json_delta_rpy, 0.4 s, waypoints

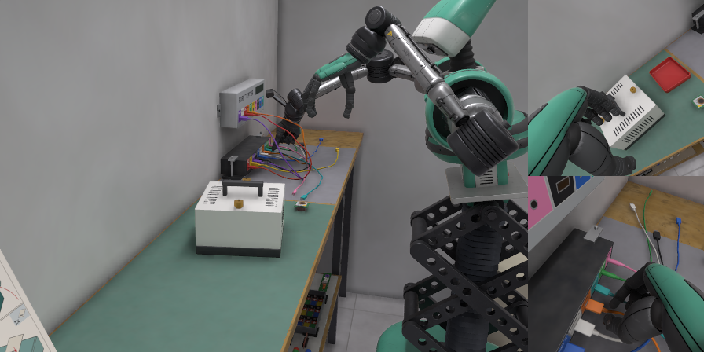R 641 -265 57, 41 12 -90, 1 -99 -12, 1, tips 15 34 124, 16 58 125, 6 43 74, -10 40 66, -21 39 59. L 373 332 308, 0 0 -100, -100 0 0, 61, tips 15 -9 125, 21 -85 126, 4 -85 125, -12 -86 122, -27 -87 110. Base. Camera 210 1541 538, 24 -92 -30, -97 -26 1

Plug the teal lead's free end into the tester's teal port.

{"right": {"position": {"x": 1.0, "y": -0.5, "z": -2.9}, "rotation": {"roll": -1.1, "pitch": 0.3, "yaw": 0.0}, "grip": 0.04, "thumb": {"thumb_x": 0.0, "thumb_y": -1.7, "thumb_z": 0.5}, "index": {"index_x": -0.4, "index_y": 3.2, "index_z": 0.7}, "middle": {"middle_x": -0.2, "middle_y": -0.1, "middle_z": 0.2}, "ring": {"ring_x": -0.2, "ring_y": 0.1, "ring_z": 0.4}, "little": {"little_x": 0.1, "little_y": 0.0, "little_z": 0.2}}, "left": {"position": {"x": 0.0, "y": -0.2, "z": 0.1}, "thumb": {"thumb_x": 0.1, "thumb_y": 0.3, "thumb_z": 0.0}, "index": {"index_x": 0.0, "index_y": 0.6, "index_z": 0.0}, "middle": {"middle_x": 0.0, "middle_y": 0.4, "middle_z": 0.0}, "ring": {"ring_x": 0.0, "ring_y": -0.2, "ring_z": 0.0}, "little": {"little_x": 0.0, "little_y": -0.1, "little_z": 0.0}}, "base": {"forward": 0.1, "left": 0.0, "turn_left": 0.0}}
